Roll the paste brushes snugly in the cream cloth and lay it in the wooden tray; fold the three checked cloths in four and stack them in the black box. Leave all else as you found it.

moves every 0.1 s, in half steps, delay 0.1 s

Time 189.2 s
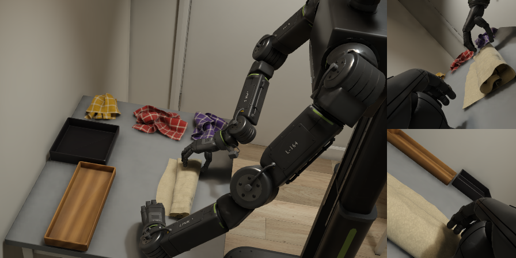C538 R529764537480598491403482513044t513511604i518568605m503568605r490568602l477570592e584690602 L503766480494587549511550414045t512490605i518432605m503432605r489431602l477429592e558688444

R482486500499500492500t500505500i500497500m500498500r500496500l500496500 L530472519493462491500t500498500i500502500m500502500r500502500l500501500
R482486500499500492500t499500500m500498500r500498500l500499500 L530474521493462491500t500498500m500501500r500502500l500503500
R480488502499500492500t500502500i500499500m500499500r500497500l500497500 L526476523493460491500t501494500i500504500m500502500r500503500l500504500
R480490502499500492500t500506499i500496499m500498499 L522480522493460491500t500501500i500501500m500501500l500503500e560498460
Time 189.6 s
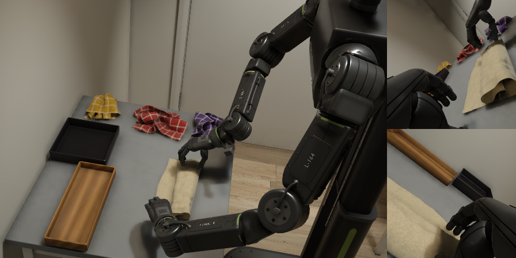C538 R526762537484598490402485513037t513516604i518565605m503566605r490565602l477566592e581689602 L506763482490589544527545415039t512486604i518434605m503434605r489434602l477431592e573691431

R480492502499500492500t500503500i500496500m500495500r500496500l500496500 L520480522493460491500t500496500i500502500m500502500r500503500l500503500
R480492502499500492500 L518482524493462493500t500499500l500500499
R482494502499500492500t500501501i500497501m500496501r500496500l500496500 L516484524495462493500m501500500r500503500l500503500
R484494502499500492500t500501500i500499500m500501500r500498500 L514488523495466493500t500494499i500503500m500502500
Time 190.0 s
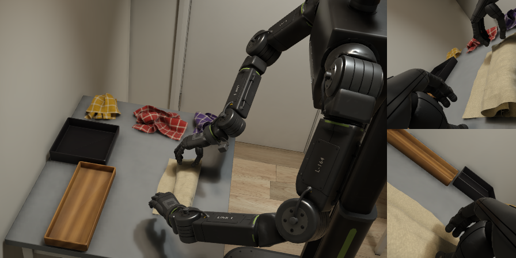C538 R522761537489599489401490513029t513519604i518560605m503562605r490561602l476562592e578687602 L509760485486592536549538422033t513482604i518437605m503436605r489438602l477436592e581689424

R488496503t500507499i500496499m500499499 L509488529497472494500t500499500i500503500m500504500
R490496501499500494500t500501500i500498500m500499500r500498500l500498500 L507488529496476496500t500497500i500501500m500501500r500502500l500502500
R488496501499500494500t500499500i500500501m500500501r500499500 L509488527498474496500t500500501i500502500m500502500
R486496503499500492500t500500501i500498500m500496500r500497500l500498500 L511490515497468494500t500499500i499500500m500501500r500503500l500503500e375412484
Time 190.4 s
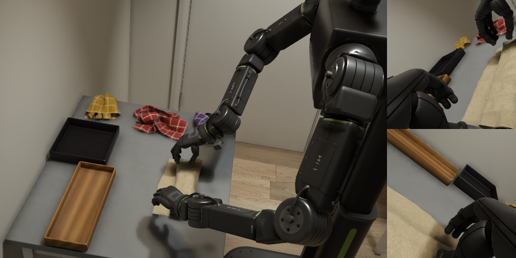C538 R520760538492599489401494514023t513523604i518557605m503561605r490559602l476560592e576686602 L511759489484594531562534429028t513480604i518439605m503439605r489440602l476438592e577684419

R484496502499500492500t500502500i500497500m500495500l501498500 L512498505491462489500t500495499i500503500m500502500e401434502
R486496503499500492500i500497499m500499499r500497500l501497500 L512504503487460487500t500498500m500503500r500502500l501503500e432462515
R486498503499500492500t500501500i500499500m500499500r500499500l500499500 L511506513487462485500i500504500m500504500e449482525
R486500503499500492500t500501500i500499500r500498500l500498500 L508506521490468483500t500498500i500501500m500501500r500502500l500502500
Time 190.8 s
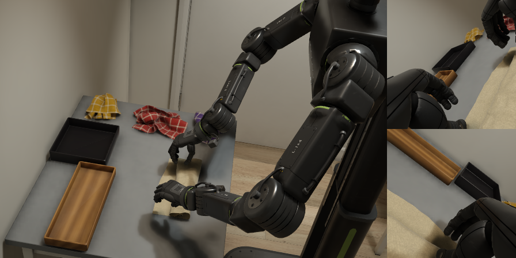C538 R518760538497599488401499514020t513523604i518555605m503557605r490555602l477557592e574685601 L511757493482595526576530443022t513476604i518442605m503441605r489443602l477441592e560673417

R484500502t500506499i500497500m500497500 L501506528490472479500t500501500r500501500
R481502504499500494500t500503500r500498500l500498500 L495506534492474477500t500499500m500500501r500502500l500502500
R481504504499500494500i500499500m500499500 L488508539492474477500t500496499i500502500m500502500
R481506504499500492500t500505499i500497499m500498500r500498500l500499500 L486508541492474477500t500498500m500503500r500502500l500502500
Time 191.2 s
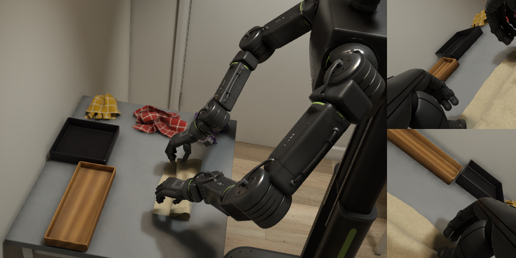C538 R515760538501599488401503514014t513527604i518552605m503555605r490553602l477555592e572684601 L511759496488598518587519455021t513476604i518443605m503442605r489445602l477443592e554672422

R483506504499500492500t500501500i500499500m500497500r500499500 L484510541494474479500i500504500m500505499
R484506502499500492500t500502500i500499500m500499500r500499500l500498500 L484512539494474479500t500498500i500501500m500501500r500502500l500502500
R486508503499500494500t500498501i500501501r500499500 L482512536494474479500t500501500r500501500
R488510501499500494500t499500500m500499500r500498500 L483514532494474477500t499500500m500500501r500502500l500502500
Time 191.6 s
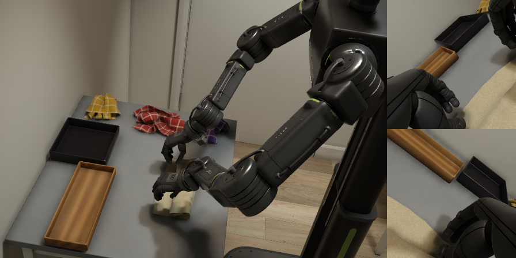C538 R512761539505599487401507514010t513529604i518551605m503553605r490552602l477553592e570683599 L509761502498599514595507468015t513474604i518446605m503446605r490447602l477446592e548673430

R492510503499500494500t500505498i500497499m500498499 L485512527494474477500t500496499i500503500m500502500
R494510501501500494500t500501500i500498500m500497500 L490514519494474477500t500498500i500502500m500503500e475498548
R498510502501500494500t500502500i500498500m500501500 L495512512496480483500i500501500m500501499
R500510500t501505499i500497499m500499500 L497512506t500502501m500501500
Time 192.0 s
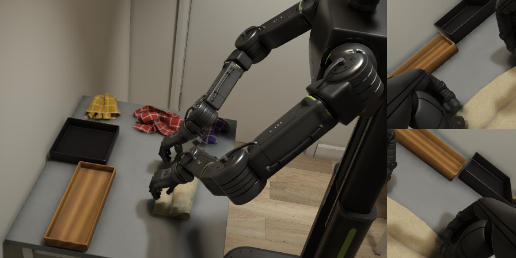C538 R510763539509599486402511514006t513531603i518549605m503551605r490550602l477552592e568683598 L507763507508599512598494482012t513472604i518448605m503447605r490449602l477447592e544674438

R502512500t500498500i500501500m500499500 L500514502t499500500i500501500m500501500
R502512500i500501500 L502514500t500495498i500503499m500502499
R502514500 L504516500t500499500i500502500m500501500
R502516500 L504516500t501497500
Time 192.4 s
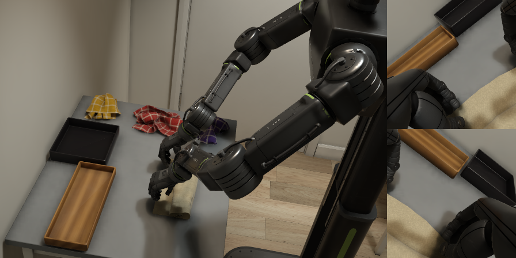C538 R510765539511599487402513513006t513530604i518549605m503550605r490550602l477552592e568683596 L506765507512599511599490487010t512471604i518449605m503448605r490449602l477448592e543674441

R504516500 L504516500t501494499i500502500m500501500
R506518501e497502492 L504516500t500502500i500500501m500501500l500499500
R506518499 L504518498t500504501i500499500
R508520499 L506518499i500499500
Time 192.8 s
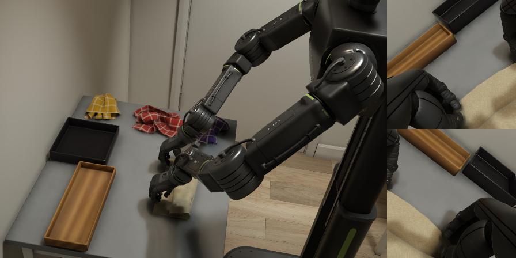C538 R510768539511599487402513513008t513529604i518549605m503550605r490550602l477552592e568684595 L506768507512599511599490487005t513467603i518450605m503449605r490449602l477447592e544676443

R506514499 L506514499
Ll500501500
hold
hold
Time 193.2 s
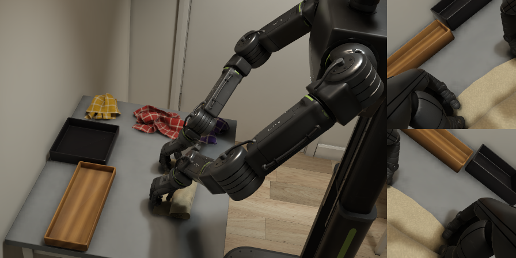C538 R511770539511599487402513513008t513529604i518549605m503550605r490550602l477552592e568685593 L507771507512599511599490487010t513472605i518449605m503450605r490449602l476447592e545677444

R502502500t500499500i500501500m500501500 L502502500
Rr500501500l500501500
R504504500i500501500 L502504500
Rr500501500
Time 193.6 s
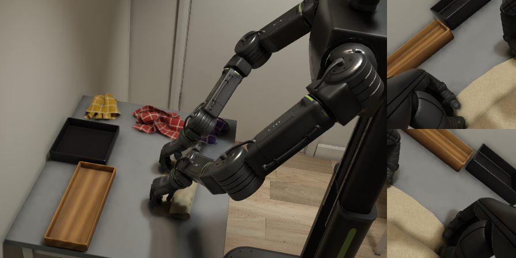C538 R511771539511599487402513513010t512528604i518550605m503551605r490550602l477553592e568685593 L507771507512599511599490487010t513472605i518449605m503450605r490449602l476448592e545678444

R504502500 L502502500
hold
R502500500t500502500i500499500r500496500l500495500 Lm500499500
Rt501507498i500497499m500499500r500495500
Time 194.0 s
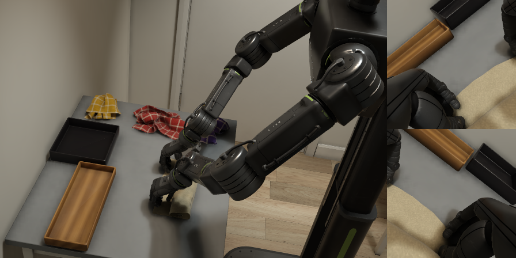C538 R511771539511599487402512513010t512528604i518550605m503551605r490551602l477553592e568685593 L507771507512599511599490487010t513472605i518449605m503450605r490449602l476448592e545678444

Rt501511497i500495498m500498499
Rt501508498l500498500 Lm500499501
Rt499494502i500503501m500501501r500505500l500504500
hold
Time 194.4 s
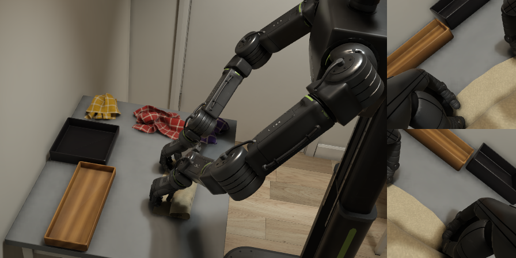C538 R511771539511599487402513514000t513536602i518546604m503549604r490546602l476548592e568685593 L507771507512599511599490487010t513472605i518449605m504450605r490449602l476448592e545678444

Rt499491502i500505501m500503501r500506500l500505500 Lt500501500i500498500m500497501r500499500l500498500
Ri500503501r500503500l500503500 L504500500
R504500500500500502500t500497500i500503500m500504500r500502500l500503500 Lt500503500i500497500m500495501r500497500l500497500
R506500501t500498500i500502500m500505501r500502500 L506500501500500502500m499495501
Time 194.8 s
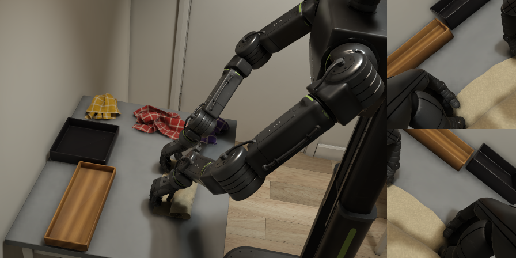C538 R511771539511599487402512514012t512527604i518552605m503551605r490553602l476554592e568685593 L507771507512599511599490487012t513473605i518448605m504449605r490448602l476446592e545678444

R508500499500500504500t500497500i500502500m500505501r500502500l501503500 L506500499i500498500m499494501r500498500l500498500
Ri500502500m500506501r500502500 L506500499t500502500m500494501r500498500l501498500
R506500501500500504500t500497500i500503500m500507501r500503500l500503500 L506500499500500502500t500503500i500498500m500493501r500498500l501497500
R506500501t501497500m500507501 L506500499i500498500m500493501r500498500
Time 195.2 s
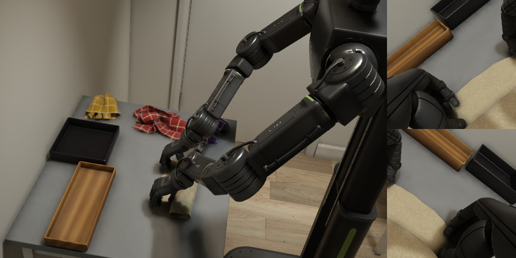C538 R512771539509599487401511513017t512524604i518554605m504555604r490555602l477557592e569686593 L508771507511599511599491487018t513476605i518445605m503445605r489445602l477443592e546678444

R508500499502500504500t501497500i500503500m500507501r500503500l500503500 L506500501t500503500i500497500m500493501r500498500l500498500
Rt500497500m500506501 L506500501500500502500m500493501r500498500l500498500
R506500499t500497500i500503500m500507501r500503500l500503500 L506500501t500503500i500497500m500493501r500497500l500497500
R506500501500500502500t500497500 L508500499
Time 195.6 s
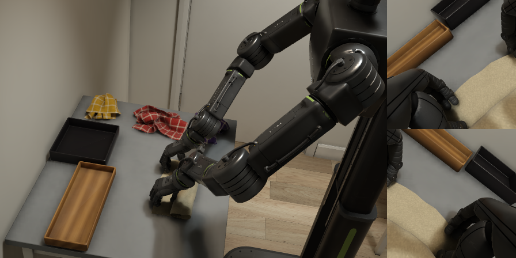C538 R513771538507599487401509514024t513521604i518558605m504559605r490558602l477560592e570686594 L509771507510599510599492487025t513479605i518442605m503440605r489442602l477440592e546679443

R506500501t500496500i500503500m499507501r500503500l500503500 L506500499502500502500t500504500i500497500m500493501r500497500l500497500
R506500501500500502500t500496500 L506500499t500504500
R506500501500500502500t500496500i500503500m499506501r500503500l500503500 L506500499t500505500i500497500m500494501r500497500l500497500
R506500499 L506502499500500502500t500505500
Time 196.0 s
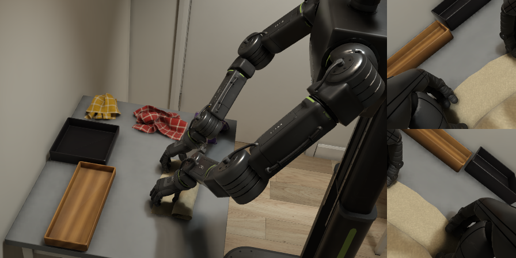C538 R513771538506599487401508513031t512518604i518561605m503563605r490561602l477563592e571686594 L509771507509599511599493487031t513482604i518439605m503437605r489439602l477437592e547679443

R506500499500500502500t500497500i500503500m500506501r500503500l500503500 L506502499t500505500i500497500m500494501r500497500l500497500
R506500499t500497500 L506502501t500502500
R506500501500500502500t500495500i500503500m500506501r500503500l500503500 L506502501500500502500t500502500i500497500m500494501r500497500l500497500
R506502501r500502500 L506502499t500502500
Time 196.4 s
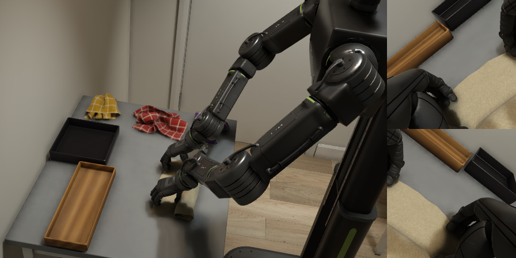C538 R514771538505599487401507514038t513515604i518564605m503567605r490565602l477566592e571687595 L510771507508599511599494487038t513486604i518436605m503434605r489436602l477434592e547679442

R506502499500500502500t500495500i500503500m500506501r500503500l500503500 L508502499t500504500i500497500m500493501r500497500l500497499
R506502499r500502500
R506502499t500499500 L506500499500500502500t500504500l500499500
Rm500503501 Lt500502500m500496501
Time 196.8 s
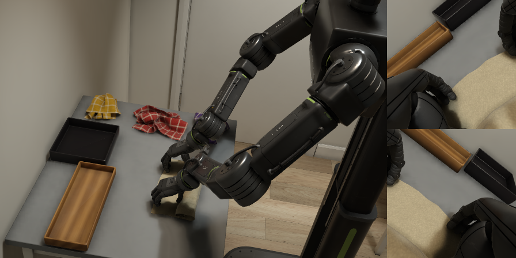C538 R515771538504599487401506514045t512510604i518567605m503569605r490568602l477569592e572687595 L511771507507599511599494487044t513489604i518433605m503431605r489433602l477431591e548680442

L502502500m500497501
R502502500500500500500t500501500m500502501 Lm500498501
Rm500501501 Lt500501500m500499501
hold
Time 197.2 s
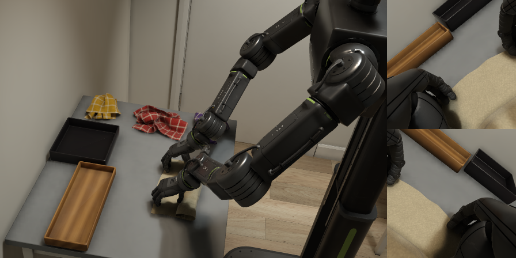C538 R515771538504599488401505514045t512511604i518567605m503570605r490568602l477569592e572687595 L511771507506599511599495487045t512489604i518433605m504430605r489433602l477431592e548680442

Rm501500501 Lm500499501
Rt500499500i500501500m501501501r500501500l500501500 Lt500502500i500499500m500498501r500498500l500498500
R504502498 L504502500
R506502499t500497500i500502500m500503501r500502500l500502500 Lt500503500i500498500m500497500r500498500l500498500e496496502
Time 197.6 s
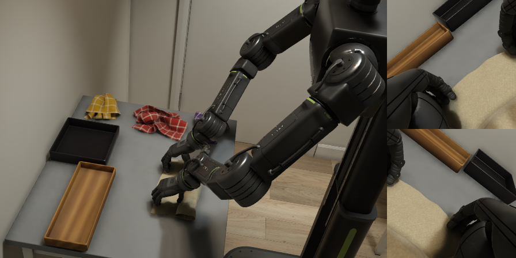C538 R515771538503599488401505514044t512511604i518568605m504569606r490568602l477570592e572687595 L511771507506599511599495487045t512490604i518432605m503431605r489432602l477430592e548680442

Rr500502500 L506502499i500498500
R508502499i500503500m500503500r500503500l500502500 L506502499t500505500i500497500m500496500r500498500l500498500
R508502499500500500500t500498500m500503500 L508502499r500498500
Rt500497500i500502500m500503500r500502500l500502500 Lt500506500i500498500m499496501r500497500l500498500
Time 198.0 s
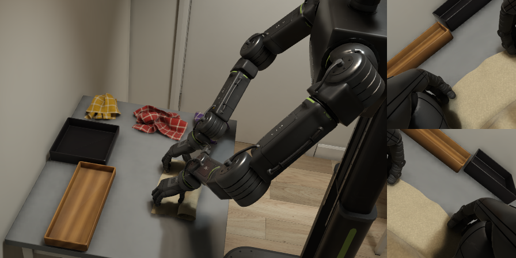C538 R516771538503599488401505514049t512509604i518570605m504572605r489571602l476573592e573687595 L512771507506599511599495487050t513491604i518430605m504429605r489430602l477427592e548680442

R506502499t500496501i500502500m499503501r500502500 L508502499502500500500i500498500m499496501l500498500
R506502499t500495501m499503501r500502500l501502499 Lt500507500i500498500m499495501r500498500
R506502499t501495500i500502500m499504500r500502500 L508502499t500507500i500498500m500494501r500498500l500499500
R508502501500500502500t501494500i500503500m500505500r500503500l500503499 L508502499500500500500t500508500i500498500l500499500
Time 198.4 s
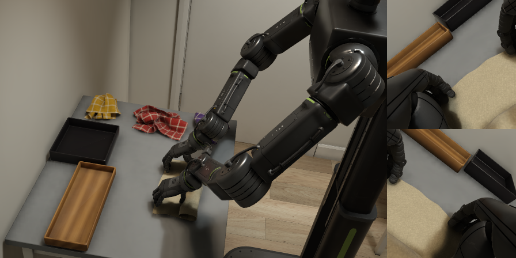C538 R516771538503599488401505514053t512507605i518572605m503573606r489573602l477574592e573688595 L512771507506599511599496487053t513493605i518427605m503428605r489427602l477425592e548680441

R508502501t501493499 Lt501509499i500498500m500493500r500498500l500498499
Rt501492499i500503500m500506500r500503500l499504499 L508502501t501510499i500497500m500492500r500497500l500497499
R506502499t501492499m500506500l500503499 L508502501500500500500t500510499m500491500
R506502499 L508502501t500510499
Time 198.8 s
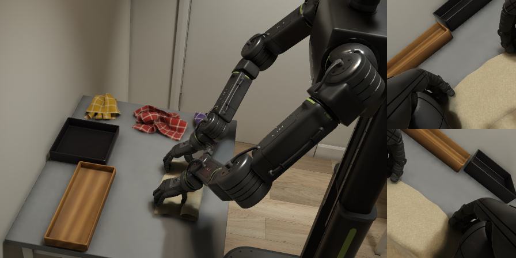C538 R517771538502599488401504514059t513504604i518576605m504575605r489576602l477577591e574688596 L513771506505599511599496487058t513496605i518424605m503426605r489424602l477424591e549680441

Rm500506500 Lt500509499m499492500
Lt500509499
Lm500492500
Rm499503501
Rt500497500m499502501 Lt501509498m500491500
Lt500502499i500502500m500499500r500504500l500504501
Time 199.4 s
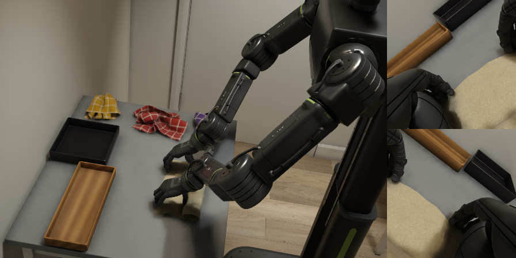C538 R518771538502599488401504514064t513500604i518576605m503578605r489577602l477579590e574688596 L513771506505599511599496487061t512498605i518424605m503424605r489423602l476422591e549680441

Rt500498500 Lt500495500i499505500m500502500r500507500l500506501
R500496500t500499500i500499500m500502500r500498500l500498501 L500496500t500489500i499507500m500506500l500505501
R496492502t500506501i499496501m500499500r500495500l500495501 L496490502t500491500r500504500
R494486501t500511500i499494500m500497499 L494484501t500497500i500501500m500502500r501500500
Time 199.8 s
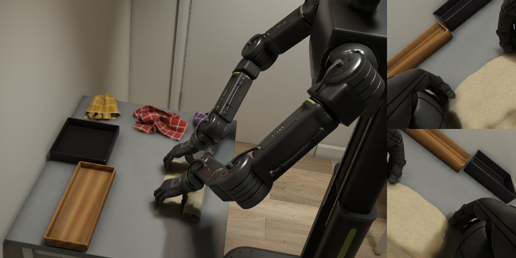C538 R518771538502599488401504514064t513501605i518576605m503579606r489576602l477577591e574688596 L513771506505599511599496487051t513491605i517429605m503426605r489430602l477428592e549680441

R494480501t500513500i500494500 L494480501t500504500i500497500m500499500r500497500l500497500
R498474500t500496499i500504500m500499500r500504500l500505499 L498474500t500509500i501493500m500495500r500493500l500494499
R502474500m500501501r500505500 L502474500r500493500
Li500496500l500497499
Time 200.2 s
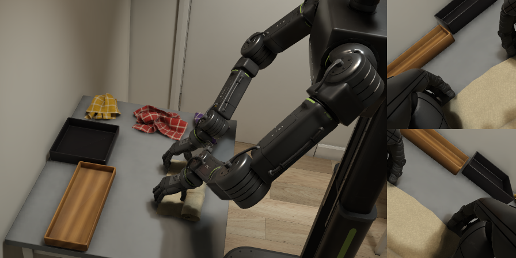C538 R517768538502599488401504514055t513507605i518574606m503576605r489575602l477577591e574687597 L512768507505599511599496487057t513495605i518425605m503425605r489425602l476423591e548679440

hold
hold
hold
R504486500t500497500i500503499m500503499r500503500l500502499 L504486498t500503500i500497500m500497500r500497500l500497499
R508474499t500499500i500502499m500501499r500501500l500501500 L508474499t500501500i500499500m500499500r500499500l501499500
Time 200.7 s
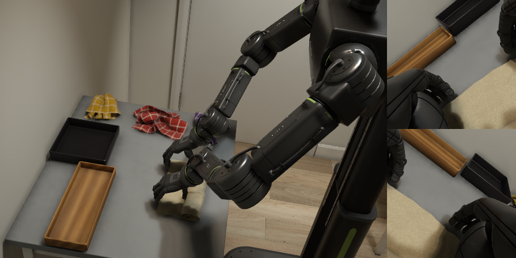C538 R517766538502599488401504514062t513502604i517577606m503577606r489577602l477579590e573687598 L513766507505599511599496487062t513498605i517423605m503423605r490422602l476421590e548678439

R514468499i500501500m500501500r500501500 L514468497
R520472498t500499500i500501500m500501500r500501500l500502499 L520472496t500501500i500499500m500499500r500499500l500499500
R530482497500500504500 L531480495500500504500
R543490496501500508500t500498500i500502500m500502500r500502500l500502499 L541488494501500508500t500503500i500497500m500497500r500497500l500498499
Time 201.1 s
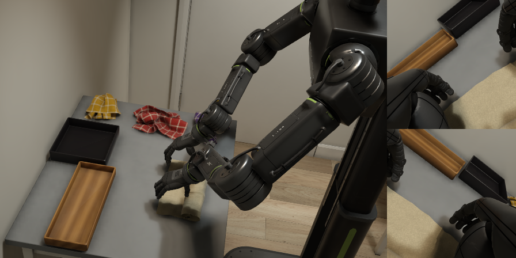C538 R518763538502599488401504514066t512500604i517579605m503579605r489579602l477579590e574686600 L514763506505599511599496487065t513500605i517422605m503422605r490421602l477421590e548677436

R555496493501500512500t500498500i500502500m500502500r500502500l500502499 L555496493501500512500
R563498492501500512500e533514511 L563498492503500512500t500503500i500497500m500497500r500497500l500497498e530516481
R561498492501498512500t500497500i500502500m500503500r500503500l500502499 L561498492503500514500e528516485
R553500493501498512500l500501500 L553500493503500512500
